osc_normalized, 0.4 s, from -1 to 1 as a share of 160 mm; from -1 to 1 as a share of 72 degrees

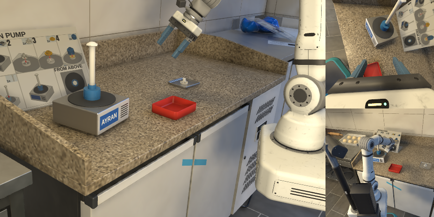R 526 -145 267, 52 23 -82, 78 -51 35, 76. Camera 226 1089 535, 22 -90 -36, -96 -27 7

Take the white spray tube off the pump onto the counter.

[0.504, 0.302, 0.091, 0.184, -0.001, -0.209, -0.38]
